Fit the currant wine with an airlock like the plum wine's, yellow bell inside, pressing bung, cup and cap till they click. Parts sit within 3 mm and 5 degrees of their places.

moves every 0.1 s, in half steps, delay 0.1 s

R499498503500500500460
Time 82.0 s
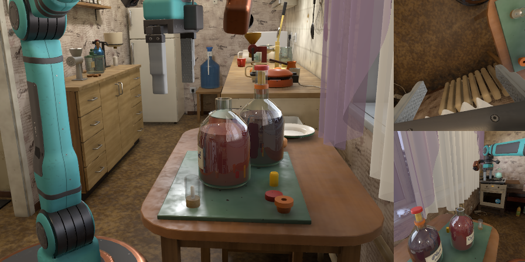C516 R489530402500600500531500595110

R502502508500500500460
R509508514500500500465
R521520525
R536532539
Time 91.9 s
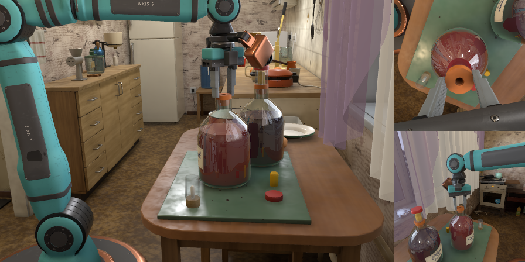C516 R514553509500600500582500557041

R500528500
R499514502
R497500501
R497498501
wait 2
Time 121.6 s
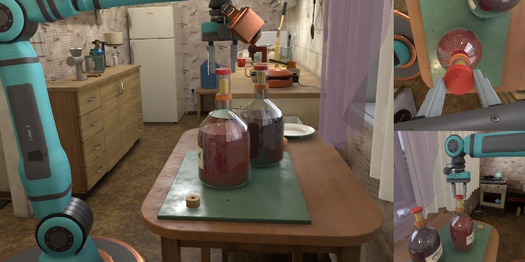C516 R514537509500600500600500508044

R498522500
R498522500
R500526500
R500528500
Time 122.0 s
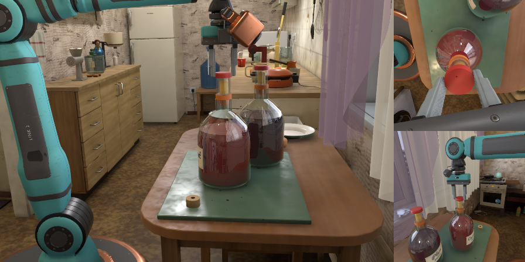C516 R514539509501600500600499508044

R500524500
R498514500
R498502500
R498500500
hold
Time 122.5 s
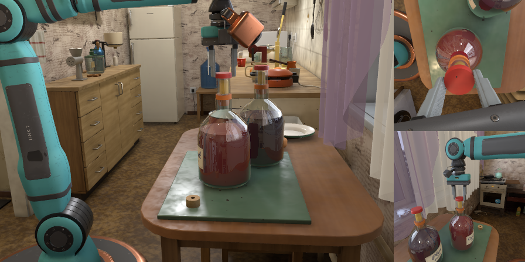C516 R514539509500600500600500508044

hold
hold
R498498500
hold
R498496500
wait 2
R498498500500500500518
hold
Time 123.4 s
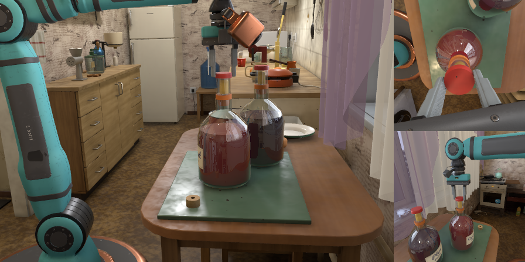C516 R514539509500600500600500508044

hold
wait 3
R496490500
R496480500
R492462499
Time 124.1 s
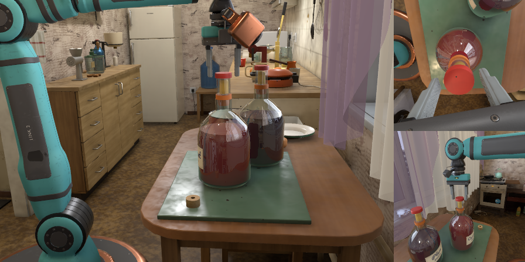C516 R514539509500600500600500508062

R484448499500500500540
R468432497500500500540
R452426498500500500540
R442432497500500500525
